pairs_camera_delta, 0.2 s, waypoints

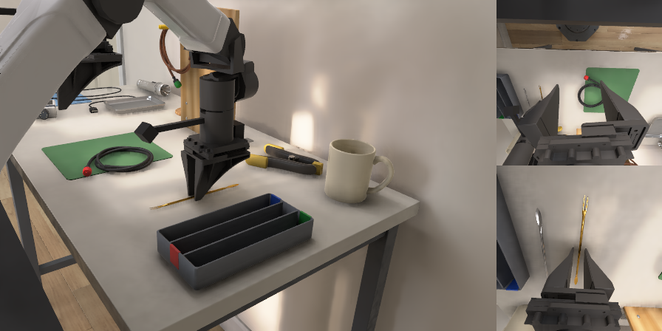R -93 46 705, -4 92 40, -61 -34 72, 20. L -317 -110 655, -8 93 37, -72 -31 63, 75. Camera 339, 5 -92 -40

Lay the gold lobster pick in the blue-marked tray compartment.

R: position x=-1 y=+0 z=+1 rotation rx=+0.3 ry=-0.1 rz=+0.2 grip=-11 | L: position x=+0 y=+0 z=+0
